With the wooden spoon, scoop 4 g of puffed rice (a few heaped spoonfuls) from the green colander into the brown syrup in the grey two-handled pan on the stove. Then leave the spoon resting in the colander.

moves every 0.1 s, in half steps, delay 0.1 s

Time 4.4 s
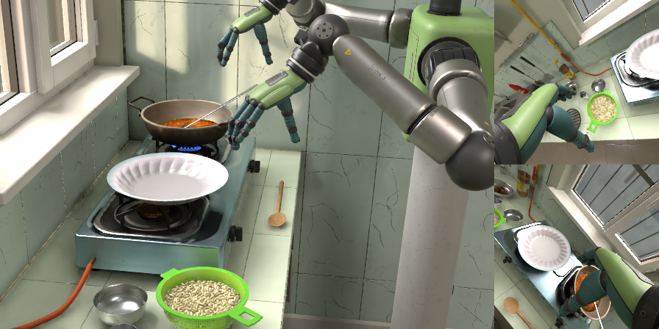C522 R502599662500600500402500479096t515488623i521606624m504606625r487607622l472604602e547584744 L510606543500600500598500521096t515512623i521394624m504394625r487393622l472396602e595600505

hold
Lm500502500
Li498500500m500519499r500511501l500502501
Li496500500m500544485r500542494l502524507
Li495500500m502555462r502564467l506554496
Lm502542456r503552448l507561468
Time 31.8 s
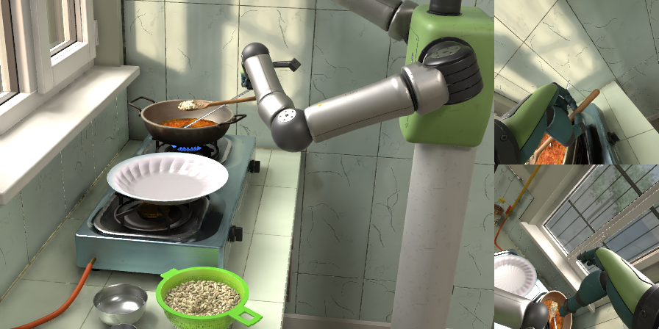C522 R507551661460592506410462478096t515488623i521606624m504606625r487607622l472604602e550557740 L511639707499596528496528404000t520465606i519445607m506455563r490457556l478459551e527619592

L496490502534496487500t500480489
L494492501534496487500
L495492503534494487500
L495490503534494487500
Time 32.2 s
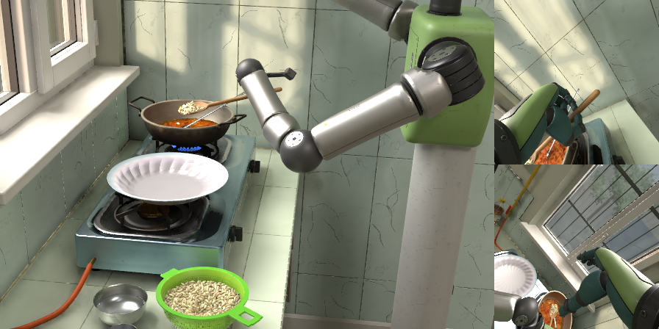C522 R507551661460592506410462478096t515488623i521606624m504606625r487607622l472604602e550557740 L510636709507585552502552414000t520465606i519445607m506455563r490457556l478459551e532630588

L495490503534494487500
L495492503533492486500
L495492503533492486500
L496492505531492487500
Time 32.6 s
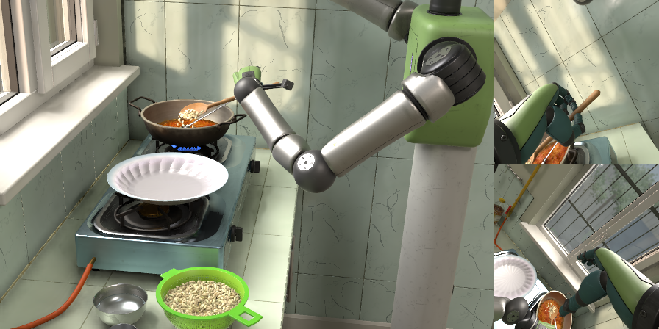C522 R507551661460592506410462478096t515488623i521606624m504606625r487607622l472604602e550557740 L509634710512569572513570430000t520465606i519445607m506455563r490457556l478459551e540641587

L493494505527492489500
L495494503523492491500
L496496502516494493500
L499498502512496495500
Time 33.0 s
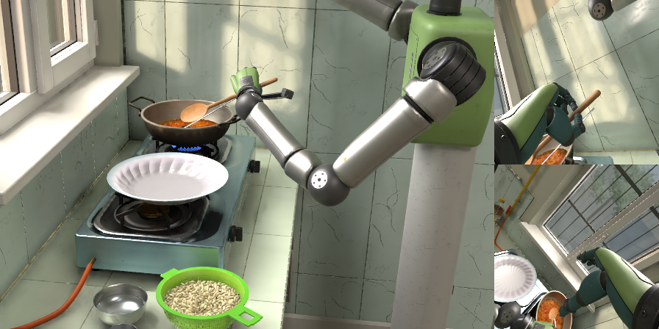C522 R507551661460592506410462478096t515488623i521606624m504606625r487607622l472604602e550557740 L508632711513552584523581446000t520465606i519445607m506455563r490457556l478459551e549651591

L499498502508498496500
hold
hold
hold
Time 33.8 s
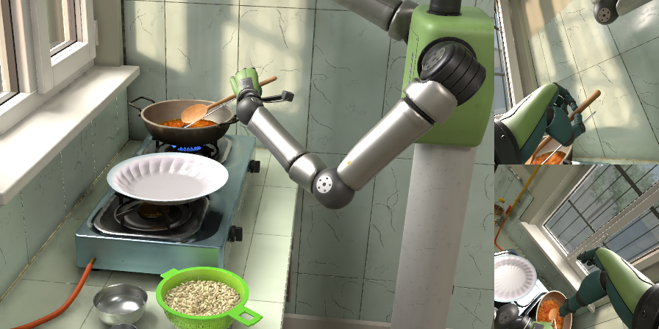C522 R507551661460592506410462478096t515488623i521606624m504606625r487607622l472604602e550557740 L508631712513548587526583450000t520465606i519445607m506455563r490457556l478459551e552654593

L505480465484498500500e460462438
L508474452476498501500e453446425
L508472440473496501500e457438417
L509474430472496500500
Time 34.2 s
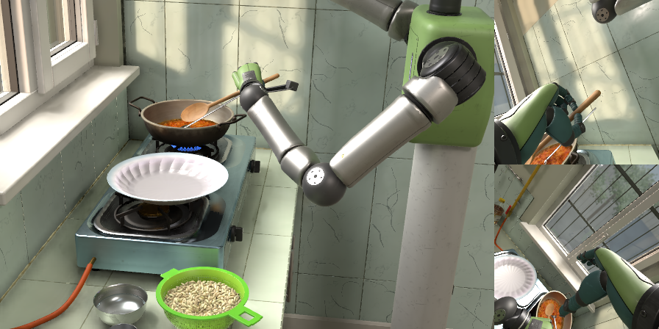C522 R507551661460592506410462478096t515488623i521606624m504606625r487607622l472604602e550557740 L509627703511560579526575440000t520465606i519445607m506455563r490457556l478459551e545646581

L510482425474494497500
L510492425478492495500t500480489i505520484
L507498423481492495500
L505502421482492493500
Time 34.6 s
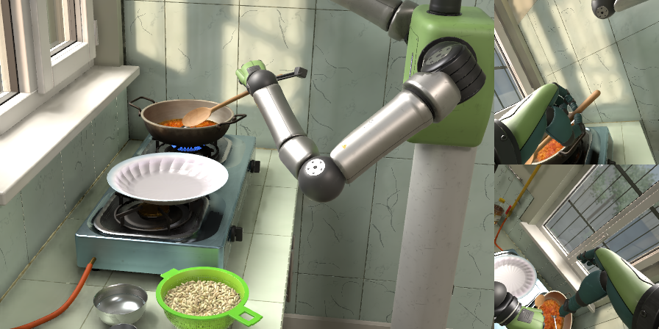C522 R507551661460592506410462478096t515488623i521606624m504606625r487607622l472604602e550557740 L511625686508573568531563429000t519465606i519445607m506455563r490457556l478459551e541635564

L504504423482490493500
L504504423482490493500
L502504422482490493500
L502504422484492492500
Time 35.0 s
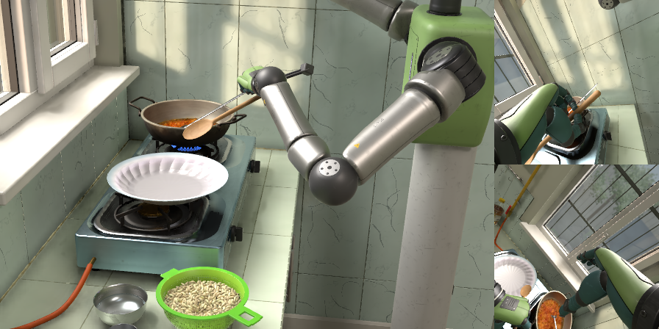C522 R507551661460592506410462478096t515488623i521606624m504606625r487607622l472604602e550557740 L512626668507581558540551424000t519465606i519445607m506455563r490457556l478459551e545630549

L501504420484492492500
L498504421484490492500
L498504421485490490500
L498504421485490490500
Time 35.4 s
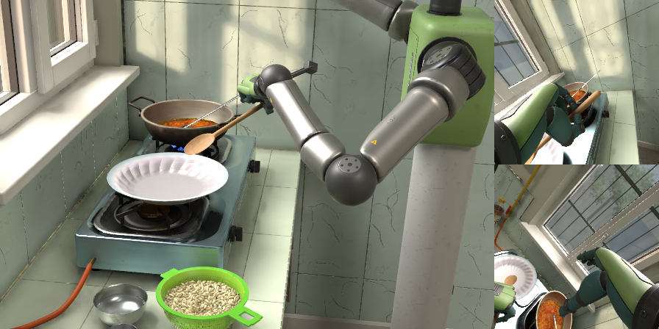C522 R507551661460592506410462478096t515488623i521606624m504606625r487607622l472604602e550557740 L512627650508587549549539422000t519465606i519445607m506455563r490457556l478459551e551623536

L498506421485492490500
L497504419486492489500
L494504417486492489500
L495506415486492489500
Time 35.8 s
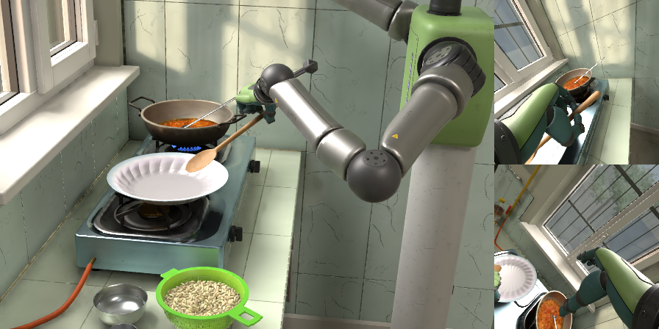C522 R507551661460592506410462478096t515488623i521606624m504606625r487607622l472604602e550557740 L511628632512591540557527422000t519465606i519445607m506455563r490457556l478459551e559616525

L494506417486490489500e540458461
L494504417486490489500
L492504416487492487500
L494508417490492487500
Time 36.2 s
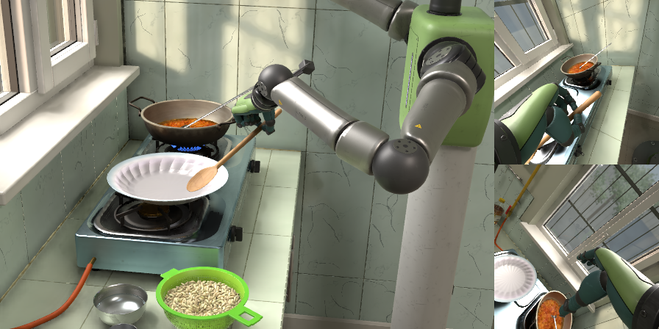C522 R507551661460592506410462478096t515488623i521606624m504606625r487607622l472604602e550557740 L510629613518593532564514425000t518465606i519445607m506455563r490457556l478459551e568607516

L494514420493490486500
L496520427496488486500
L497532438502488488500
L500542443506486489500
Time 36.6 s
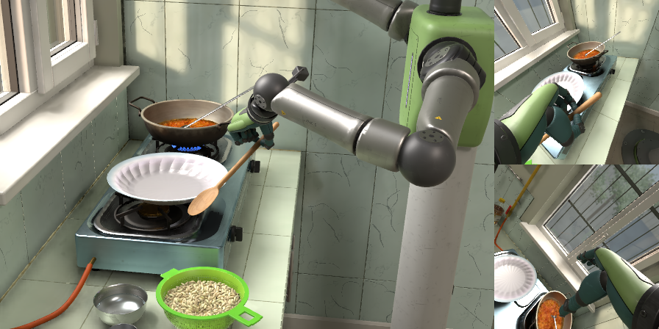C522 R507551661460592506410462478096t515488623i521606624m504606625r487607622l472604602e550557740 L509632596525592531571504430000t518465606i519445607m506455563r490457556l478459551e577601510

L502548447509484489500
L501550449512484489500
L499552455512486489500
L496552461510490490500
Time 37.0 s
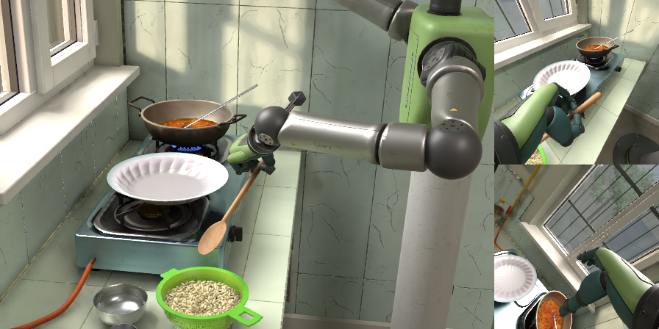C522 R507551661460592506410462478096t515488623i521606624m504606625r487607622l472604602e550557740 L510643585529587541579503439000t518465606i519445607m506455563r490457556l478459551e585596507

L493550468509494492500
L489548475508496494500
L488546480
L488544483
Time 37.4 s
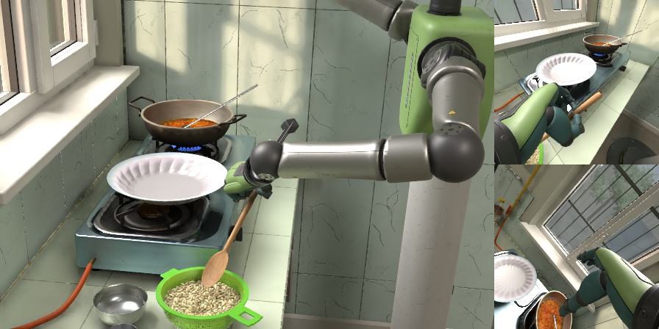C522 R507551661460592506410462478096t515488623i521606624m504606625r487607622l472604602e550557740 L508654579532582548582502442000t518465606i519445607m506455563r490457556l478459551e586597506

L489540485
L490540487496500502500
L490538487492500506500
L490536487490500510500
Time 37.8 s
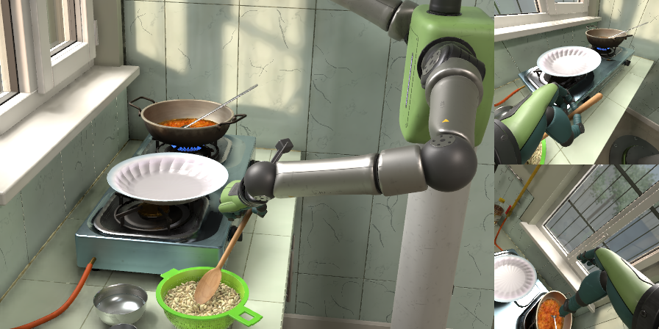C522 R507551661460592506410462478096t515488623i521606624m504606625r487607622l472604602e550557740 L506663575531583547582502442000t518465606i519445607m506455563r490457556l478459551e585602508

L492534488487500510500
L492532488484500510500
L492532488483500512500
L492534488483500514500
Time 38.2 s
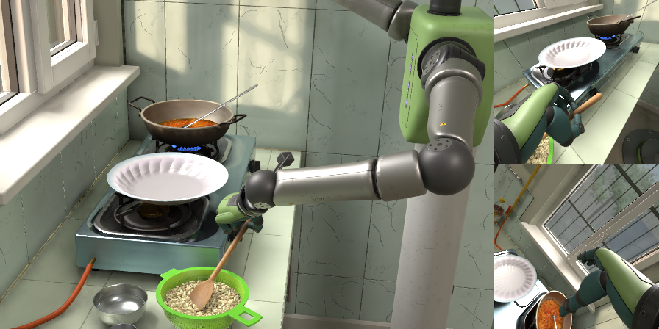C522 R507551661460592506410462478096t515488623i521606624m504606625r487607622l472604602e550557740 L503670572524589538581502442000t518465606i519445607m506455563r490457556l478459551e584604508

L495532493480500515500
L498528499477500515500
L503526503475500518500
L509524508473500520500
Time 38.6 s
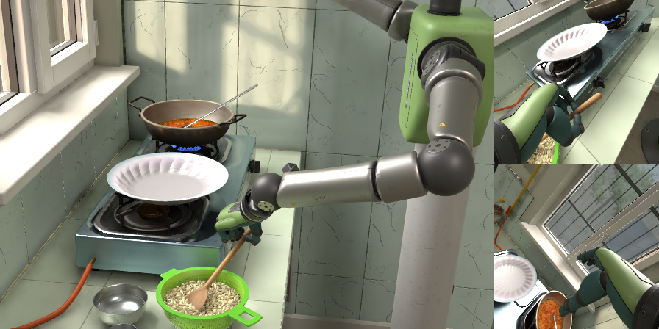C522 R507551661460592506410462478096t515488623i521606624m504606625r487607622l472604602e550557740 L502678571514596523581502441000t518465606i519445607m506455563r490457556l478459551e584604508

L514520514473500520500
L516518516472500521500
L514518514472502521500
L514516511472502521500e499504502
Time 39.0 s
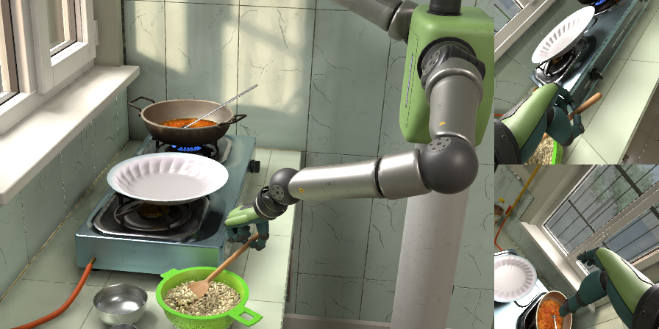C522 R507551661460592506410462478096t515488623i521606624m504606625r487607622l472604602e550557740 L505682573499600503581503441000t517465606i519445607m506455563r490457556l478459551e585603508

L511512509473500520500
L509506505478500518500
L510504503480500515500
L506502502483500512500
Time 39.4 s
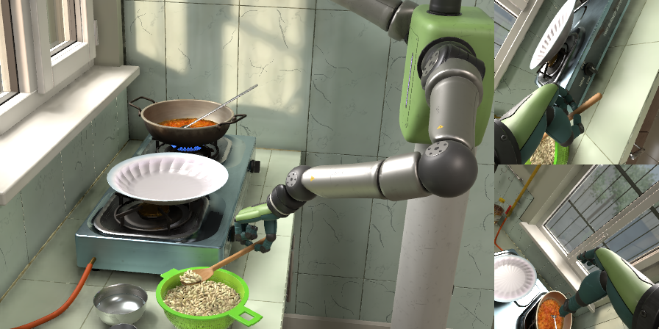C522 R507551661460592506410462478096t515488623i521606624m504606625r487607622l472604602e550557740 L507685574485598485580503440000t517465606i519445607m506455563r490457556l478459551e585605508

L503500503488500508500
L503500500492500506500
hold
hold
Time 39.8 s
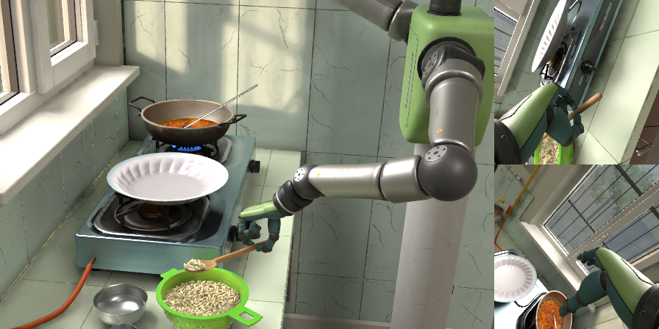C522 R507551661460592506410462478096t515488623i521606624m504606625r487607622l472604602e550557740 L507685574480595477580503440000t517465606i519445607m506455563r490457556l478459551e586607508

hold
hold
hold
hold
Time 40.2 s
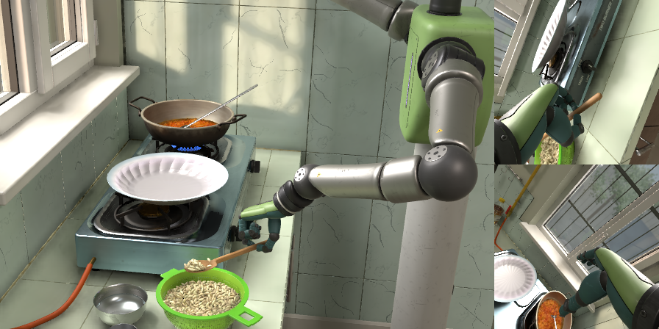C522 R507551661460592506410462478096t515488623i521606624m504606625r487607622l472604602e550557740 L507685574480595477580503440000t517465606i519445607m506455563r490457556l478459551e586607508

hold
hold
hold
hold
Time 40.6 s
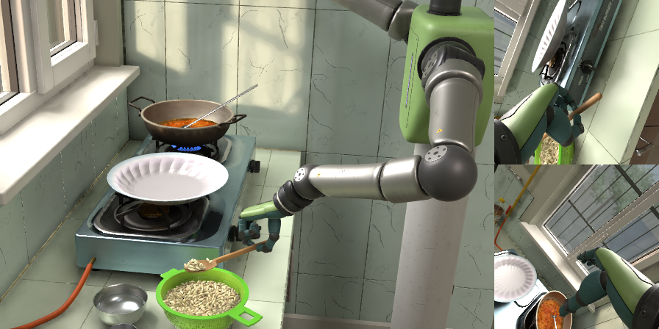C522 R507551661460592506410462478096t515488623i521606624m504606625r487607622l472604602e550557740 L507685574480595477580503440000t517465606i519445607m506455563r490457556l478459551e586607508

hold
L500498500
L500494503
L502488507501502498500
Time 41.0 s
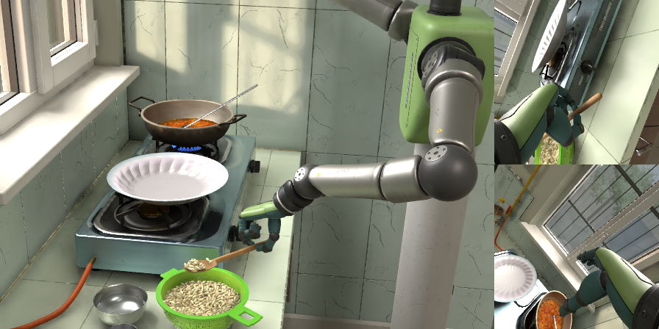C522 R507551661460592506410462478096t515488623i521606624m504606625r487607622l472604602e550557740 L507684574480595477580503440000t517465606i519445607m506455563r490457556l478459551e586607508

L505478512503502497500
L506468518503504497500
L505460528503506497500
L508452538505508497500
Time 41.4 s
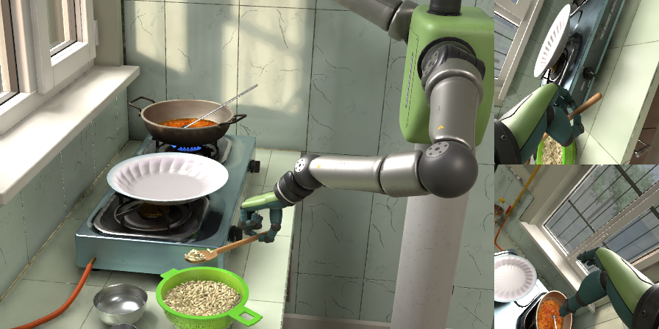C522 R507551661460592506410462478096t515488623i521606624m504606625r487607622l472604602e550557740 L508679577481596479578502438000t517465606i519445607m506455563r490457556l478459551e586605508

L510446547505510497500
L509444555503512497500
L509446564501514498500
L508450569501514498500
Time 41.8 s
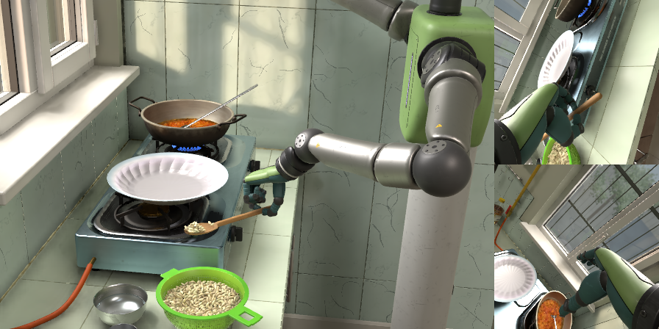C522 R507551661460592506410462478096t515488623i521606624m504606625r487607622l472604602e550557740 L510667588482597484573502432000t517465606i519445607m506455563r490457556l478459551e583605509

L508456572501514498500
L509464574501516498500
L508472579501516498500
L506478580501516498500
